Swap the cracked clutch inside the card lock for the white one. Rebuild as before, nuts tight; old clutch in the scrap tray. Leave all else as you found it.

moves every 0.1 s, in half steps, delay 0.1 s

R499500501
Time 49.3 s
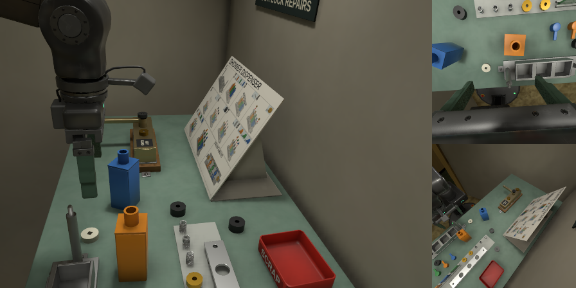C527 R457577367500600500525500403110e371486373

R498500517500508500500
R497502540500520500460
R496506571500534500460
R496510598500546500460
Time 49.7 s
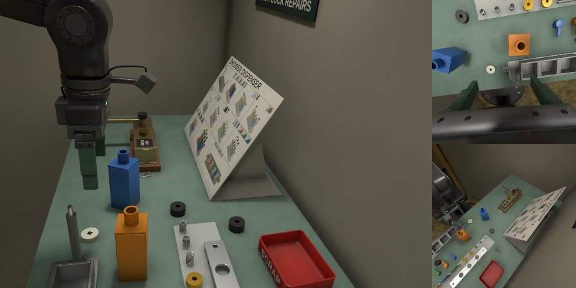C527 R457578375500600500511500401072e370486375

R495512616500552500471
R496512622500556500500
R496512625500560500500
R495512626501560499500
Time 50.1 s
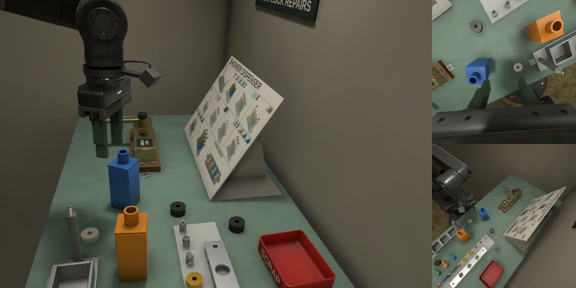C527 R456581397500600499476499403043e372487380

R495512626501560499500
R496510625503560500500
R496510625503560500500
R496512625501560499500
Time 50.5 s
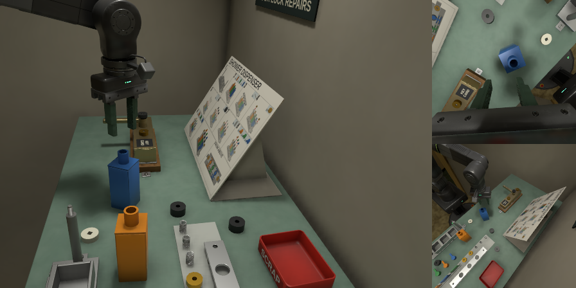C527 R455583424500600500437500423043e376490389

R496512625500560500500
R497512626500560500500
R496512625501560499500
R496510625501560499500
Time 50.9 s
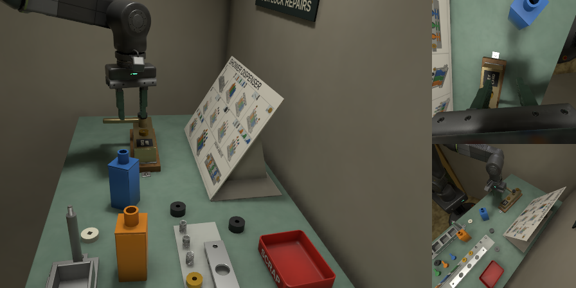C527 R454586454500600499407499462043e382497406

R496510622503560500500
R496512619503558500500
R495510605501552499500
R495506587501542499500
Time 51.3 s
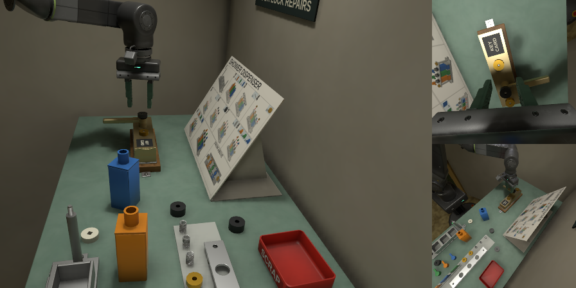C527 R454589477500600499400500499043e385504418

R497502554501528499500
R500500521
hold
hold
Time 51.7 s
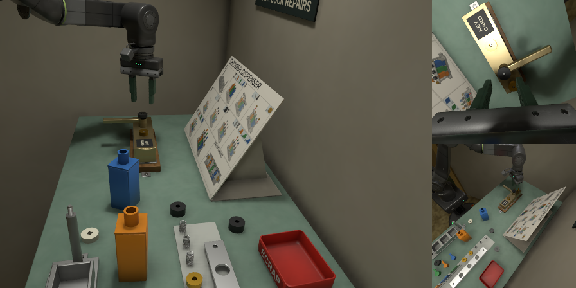C527 R453590487500600499401500516043e387509426

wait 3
R498496496
hold
hold
R497502497
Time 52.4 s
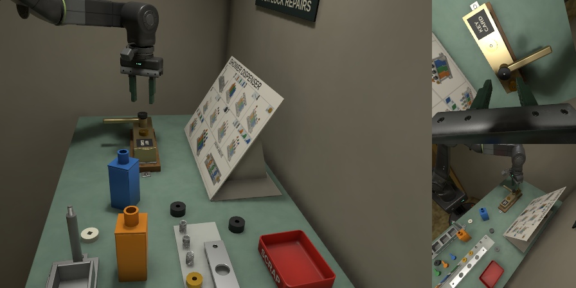C527 R453589487500600500401500515043e387509426

R497518495
R495536493501500501500
R497542495
R498538496
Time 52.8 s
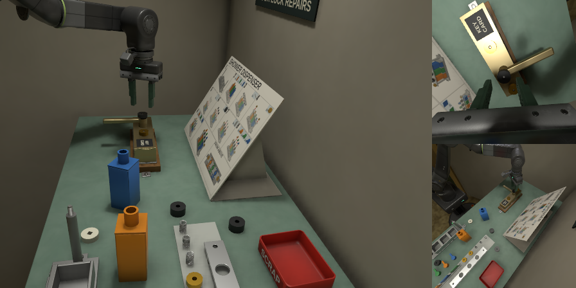C527 R453593487500600500401500515043e387510426

R499530499
R499522499500500500460
R497510497500500500460
R498502496500500500460
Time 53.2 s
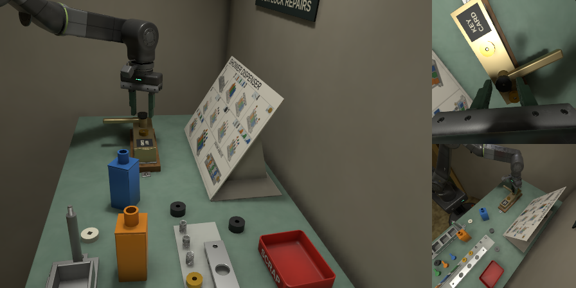C527 R453601487499600500401499515043e389511427

hold
hold
R499498499500500500473
hold
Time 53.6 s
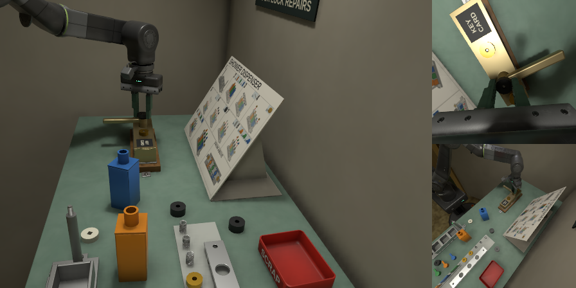C527 R453601486499600500401500515027e389511428

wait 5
R499498499500472500500
R499496499501440499500
R497496500501412499500
R497496500501394501500
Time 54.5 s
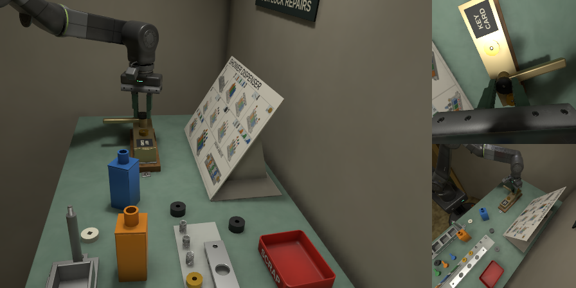C527 R453601486500600500400500495027e389511428

R497496500501386501500
R496496499501386501500
R496496499501386501500
R496496499501384501500
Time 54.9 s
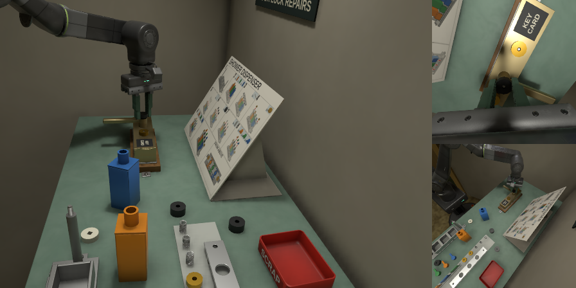C527 R453601486500600500434500425027e389511428

R496496499501384501500
R494496498501386501500
R494496498500386503500
R494496498500386503500
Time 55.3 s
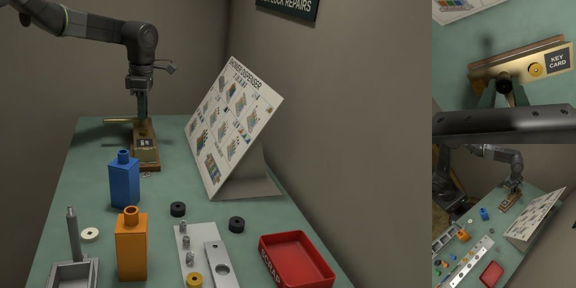C527 R453601487501600500511500401027e388511428

R496496496500384503500
R496496496500384503500
R496496496500386503500
R496496496499386501500
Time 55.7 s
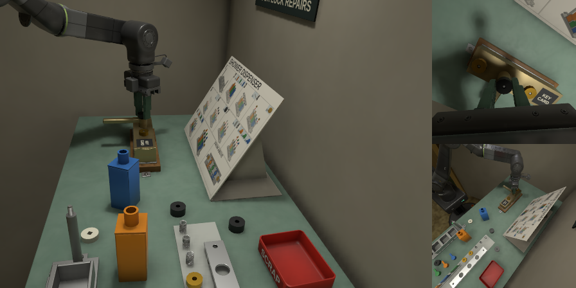C527 R453601487501600500582500442027e388511427

R496496496499386501500
R497496495499386501500
R497496495499386501500
R497496495499386501500
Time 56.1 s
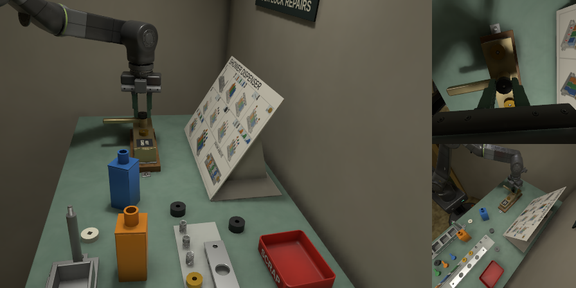C527 R453601487500600501598499522027e388511427

R498496496499384501500
R498496496499384501500
R498496496499386501500
R498496496500386500500
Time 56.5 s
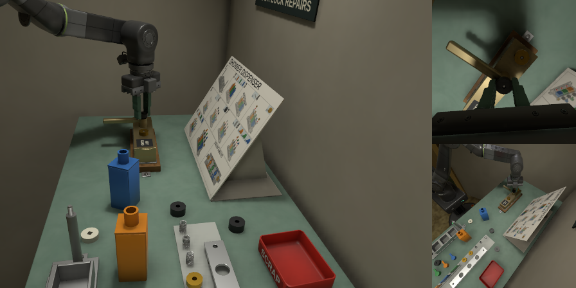C527 R453601487500600501548499588027e388511427

R498496496500386500500
R500496497500390500500
R500496497500404500500
R500496497500424500512
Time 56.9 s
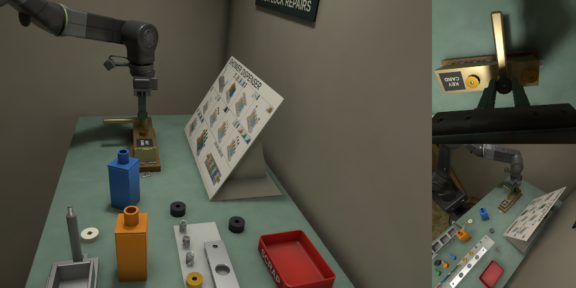C527 R453601486499600500469499595027e389511427

R500496497500456500500
R499498499500484500500
R499498499
hold
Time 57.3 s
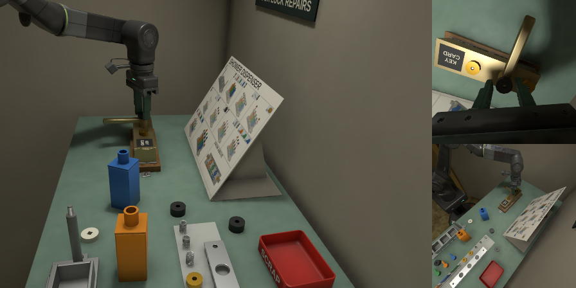C527 R453601486500600500437500577039e389511427

hold
R498498496500532500500
R500498497499566499500
R499498499499594499500
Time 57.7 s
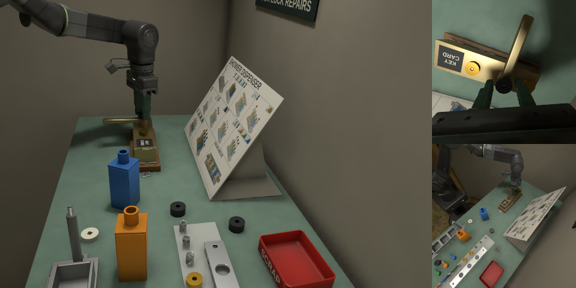C527 R453601486499600500444500583039e389511427

R499498499500610500500
R497498497501620499500
R498498496500622500500
R499498499500622500500
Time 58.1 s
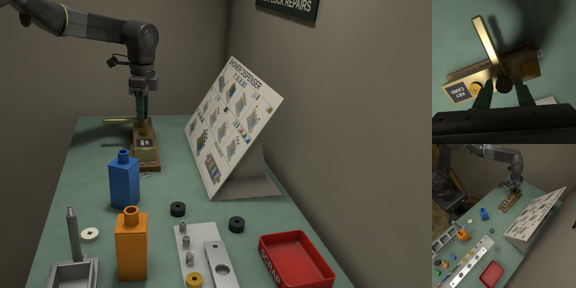C527 R453601486500600500517500599039e389511427

R499498499500622500500
R499496499499622499500
R500496497500622500500
R500498497500622500500
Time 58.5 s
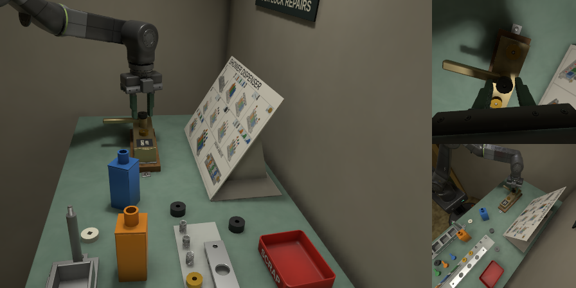C527 R453601487500600500592500538039e389511428

R498498496500622500500
R497498497500622500500
R499498499500622500500
R499498499500624500500
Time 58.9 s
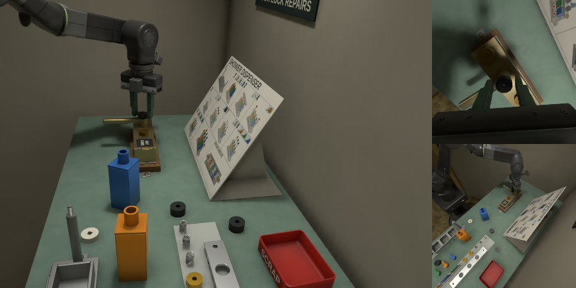C527 R453601486500600500592500462039e388511427

R499498499500624500500
R497498497500622500500
R499498499500622500500
R500498497500622500500
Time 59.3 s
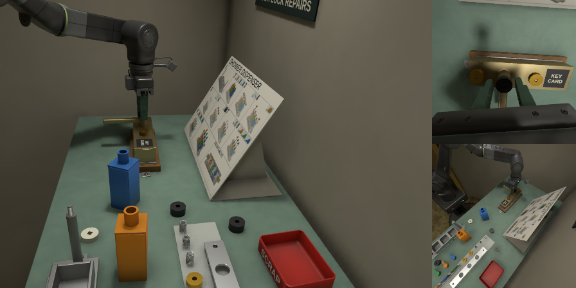C527 R453601486500600500527500404039e388511427

R500498497500622500500
R498498496500622500500
R497498497500622500500
R499498499500622500500
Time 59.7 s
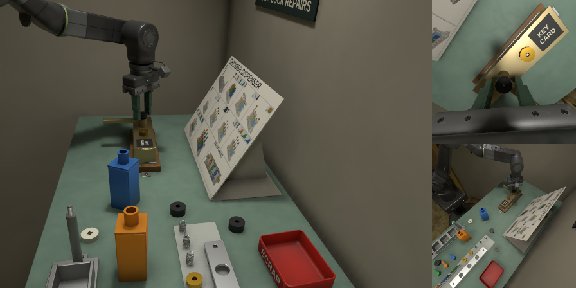C527 R453601486500600500442500419039e389511427

R499498499499618499500
R500498497499604499500
R499498499500582500461
R499498499500546500500
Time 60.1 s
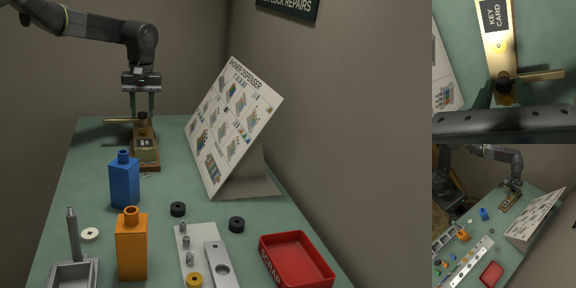C527 R453601486500600500400500497039e389511428

R498498496500516500500
hold
hold
hold
